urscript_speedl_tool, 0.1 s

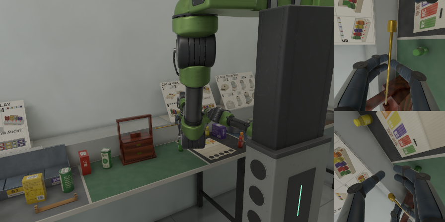R 186 498 1394, -37 71 60, -10 61 -78, 18, tips 0 -18 146, 12 17 147, -12 17 147. L 54 475 1356, -24 61 76, 20 79 -57, 2, tips 0 9 146, 12 -10 147, -12 -9 146. Base. Camera 664, -1 27 96, 100 4 0

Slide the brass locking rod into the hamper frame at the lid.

speedl(in_tool([0.000, 0.000, 0.000, 0.00, 0.00, 0.00]), a=5) # right
rq_move(219) # right
set_thumb([0.000, 0.000, 0.000]) # right
set_index([0.000, 0.000, 0.000]) # right
set_middle([0.000, 0.000, 0.000]) # right
speedl(in_tool([0.000, 0.000, 0.000, 0.00, 0.00, 0.00]), a=5) # left
rq_move(255) # left
set_thumb([0.000, 0.000, 0.000]) # left
set_index([0.000, 0.000, 0.000]) # left
set_middle([0.000, 0.000, 0.000]) # left
set_base([0.000, 0.000, 0.00])
